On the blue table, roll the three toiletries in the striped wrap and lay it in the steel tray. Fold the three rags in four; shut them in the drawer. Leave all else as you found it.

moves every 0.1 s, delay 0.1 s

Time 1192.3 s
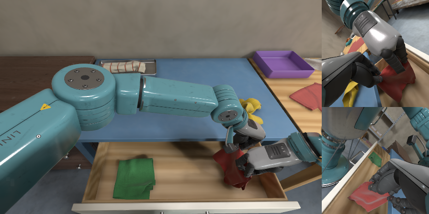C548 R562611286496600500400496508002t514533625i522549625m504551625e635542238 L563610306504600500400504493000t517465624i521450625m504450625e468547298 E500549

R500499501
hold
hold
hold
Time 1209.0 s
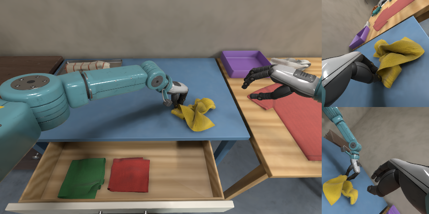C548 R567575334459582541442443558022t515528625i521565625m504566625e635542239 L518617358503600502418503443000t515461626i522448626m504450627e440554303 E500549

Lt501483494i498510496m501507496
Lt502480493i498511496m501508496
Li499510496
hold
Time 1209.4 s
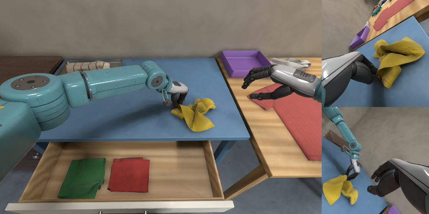C548 R567575334459582541442443558022t515528625i521565625m504566625e635542239 L518617358503600502418503443000t515461625i520450625m504451626e440554303 E500549

hold
R500499501t500496500i500504500m500504500 L499498500
R499498501501501501500t500494500i500506500m500506500 L499494500500499499500
R499496502502502502500t500495500 L499488500501498498500
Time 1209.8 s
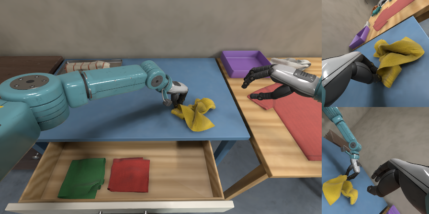C548 R567575334459582541442442558026t515526624i521567625m504568625e635542239 L518617358503600502418503443000t515461625i522450626m504451627e439554303 E500549

R499495502503503503500 L499483501501497499500
R498494503503503503500 L498481501501497499500
R497494503503503503500 L498480501501497498500e492486502
R495493506505503504500 L497475503502497497500
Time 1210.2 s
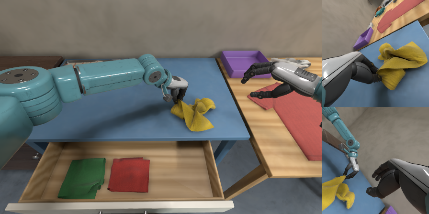C548 R566573335458578546447438558034t515523624i521571625m504572625e635542238 L517610358505600503420506440000t515461625i522450626m504451627e437551303 E500549

R494492510507503505500 L496468505504496496500
R493491513509504506500 L494463507505494496500
R492490516510505507500 L493459510505494495500
R491490516510506507500 L492457510506494494500
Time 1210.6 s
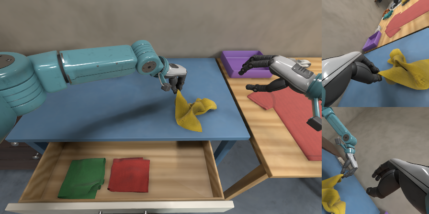C548 R564569340455569556455428553034t515523624i521571625m504572625e634545240 L516596361510599510425514435000t515461625i522450626m504451627e431544304 E500549

R492489517510506507500 L492457510506493494500e485480498
R492489517511506507500 L492457510506493495500e489480498
R492490517511505508500 L493457510506494495500e491482498
R491490517510505508500 L493458510506494494500e490484497
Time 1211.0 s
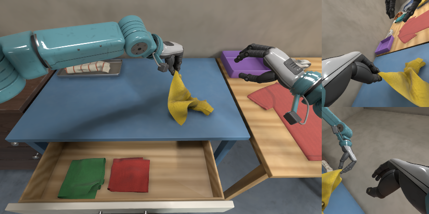C548 R560564348454555569468416544034t515523624i521571625m504572625e631558244 L513577365517597520433526430000t515461625i522450626m504451627e425536303 E500549

R491489517510506507500 L492457510506493494500
R490489517511506507500 L493457510506493494500
R490490517511505507500 L493457510506494495500
R490492516510505507500 L492458511506494495500
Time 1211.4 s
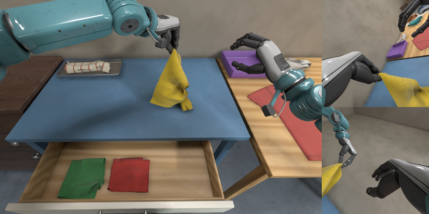C548 R556558355454538580480408533034t515523624i521571625m504572625e622575249 L510559370523593530443538427000t515461625i522450626m504451627e422530302 E500549

R488492514510505506500 L492457512506494495500
R486494512510505505500 L491458513506495496500e500483497
R485495512511504504500 L491459513506495497500e502481497
R485495512511504504500 L491459513506495497500
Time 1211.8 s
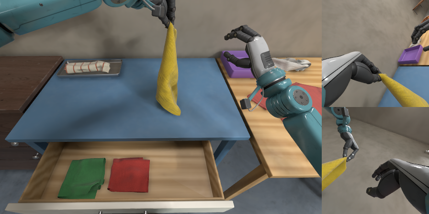C548 R551555362458522588490403520034t515523624i521571625m504572625e607591254 L506540376526588540452548426000t515461625i522450626m504451627e421524301 E500549

R485496512510504504500 L491459514506495497500
R485496512510505504500 L490458514506495497500
R485495512510505504500 L490459514506495497500
R484495512510504504500 L491459514506495497500
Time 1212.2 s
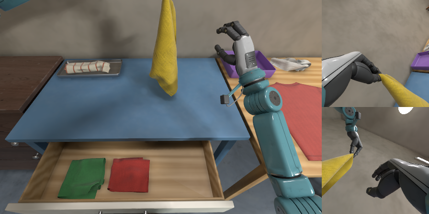C548 R545552367463506593496400505034t515523624i521571625m504572625e580604259 L502523382526583549460556427000t515461625i522450625m504451627e422517300 E500549

R484496512510504504500 L491459514506495497500e509484497
R485496512510504505500e448494512 L491459513507495497500e510483496
R484495512510504504500e460490513 L491458513507495497500e512484496
R484495512510504504500e467487514 L491458514506495497500
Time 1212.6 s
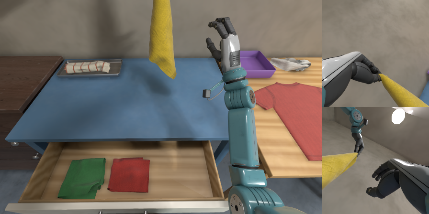C548 R539550372468490594502401490034t515523624i521571625m504572625e555604264 L498505388526577558467564430000t515461625i522450625m504451627e426511298 E500549

R486495512510505504500e473486514 L491460514506495497500
R489496510508504503500e481488512 L493468511505496497500
R492498507506503502500e489491509 L495477508504497498500
R495499504 L498488504
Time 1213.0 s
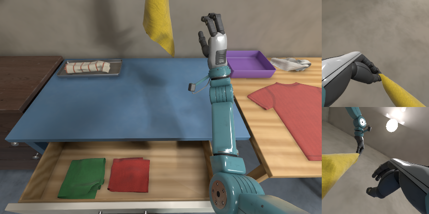C548 R534547377474476594506403477034t515523624i521571625m504572625e543599269 L495489393525572565474570433000t515461625i522450625m504451627e433505297 E500549

L499495501501499500500
R500500500500500500500
hold
hold
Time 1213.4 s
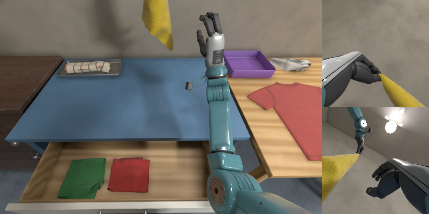C548 R533547377475474593506403475034t515523624i521571625m504572625e542598271 L495487394524571566475571434000t515461625i522450625m504451627e435504296 E500549

hold
hold
hold
E500496
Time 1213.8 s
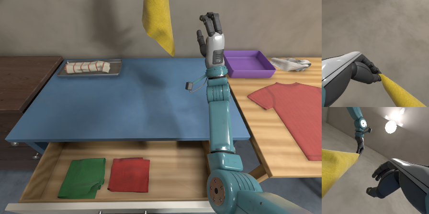C548 R533547377475474593506403475034t515523624i521571625m504572625e542598271 L495487394524571566475571434000t515461625i522450625m504451627e435504296 E500549

E500476
E500446
E500416
E500400
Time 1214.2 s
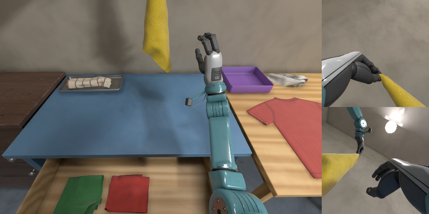C541 R533550376475474593506403475034t515523624i521571625m504572625e542600269 L495490392525571566475571434000t515461625i522450625m504451627e435507295 E500541

E500404
E500428
hold
hold
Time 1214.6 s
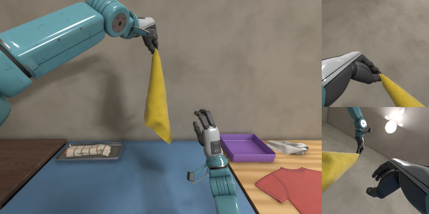C519 R533558373476474593506403475034t515523624i521571625m504572625e542608266 L495498390525571566475571434000t515461625i522450625m504451627e435515292 E500519

hold
hold
hold
hold
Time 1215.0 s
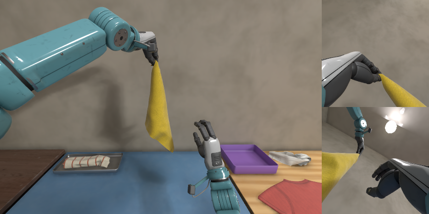C517 R533559373476474593506403475034t515523624i521571625m504572625e542609266 L495499390525571566475571434000t515461625i522450625m504451627e435516292 E500517

hold
hold
hold
hold
